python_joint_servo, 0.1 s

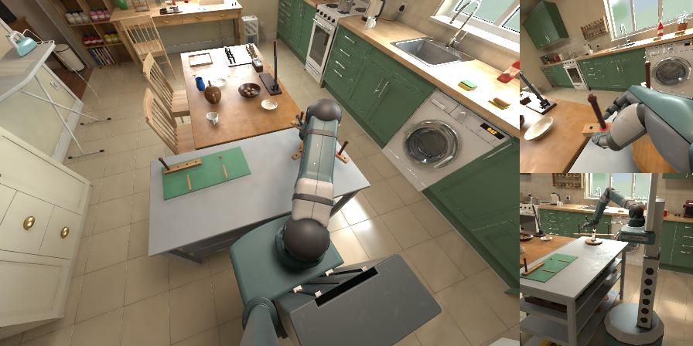R joints 35 64 84 -30 69, 692 -400 180, 82 11 -56, 11 -99 -3, 18, tips 15 24 124, 15 70 125, 6 43 74. Torso joints 729. Base. Head -22 57. Camera 5 146 907, 50 -21 -84, -38 -93 0
arm.servo_j([0.614, 1.109, 1.475, -0.526, 1.206])
arm.gripper.move(0.018)
arm.move_thumb(0.015, 0.024, 0.124)
arm.move_index(0.015, 0.070, 0.125)
arm.move_middle(0.006, 0.043, 0.074)
torso.move(0.729)
base.move(0.000, 0.000, 0.000)
head.move(-0.389, 0.995)

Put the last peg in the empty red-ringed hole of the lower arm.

arm.servo_j([0.550, 1.073, 1.588, -0.603, 1.202])
head.move(-0.387, 0.995)
